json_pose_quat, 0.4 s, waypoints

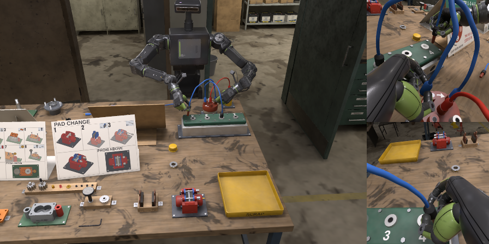R 657 -43 165, 16 66 -73, 97 -26 -2, 7, tips 17 30 107, 19 59 109, 7 45 63, -10 43 56, -22 42 50. L 520 125 148, -39 -68 -62, -87 50 0, 4, tips 14 -33 107, 18 -59 108, 6 -45 63, -10 -43 56, -22 -42 51. Base. Camera 2210 -195 1106, -83 6 -55, 7 100 0
{"right": {"position": [0.657, -0.043, 0.165], "rotation": [0.232, -0.741, -0.563, -0.283], "gripper": 0.007, "thumb": [0.017, 0.030, 0.107], "index": [0.019, 0.059, 0.109], "middle": [0.007, 0.045, 0.063], "ring": [-0.010, 0.043, 0.056], "little": [-0.022, 0.042, 0.050]}, "left": {"position": [0.520, 0.125, 0.148], "rotation": [0.376, 0.451, -0.779, 0.218], "gripper": 0.004, "thumb": [0.014, -0.033, 0.107], "index": [0.018, -0.059, 0.108], "middle": [0.006, -0.045, 0.063], "ring": [-0.010, -0.043, 0.056], "little": [-0.022, -0.042, 0.051]}, "base": [0.000, 0.000, 0.000]}

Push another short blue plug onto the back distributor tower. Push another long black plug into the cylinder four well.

{"right": {"position": [0.663, -0.018, 0.162], "rotation": [0.257, -0.731, -0.550, -0.313], "gripper": 0.000, "thumb": [0.017, 0.032, 0.105], "index": [0.020, 0.049, 0.103], "little": [-0.021, 0.041, 0.051]}, "left": {"position": [0.505, 0.100, 0.144], "rotation": [0.413, 0.443, -0.760, 0.234], "gripper": 0.000, "thumb": [0.015, -0.037, 0.104], "index": [0.020, -0.051, 0.104], "middle": [0.006, -0.044, 0.063], "ring": [-0.010, -0.043, 0.055], "little": [-0.021, -0.041, 0.051]}}
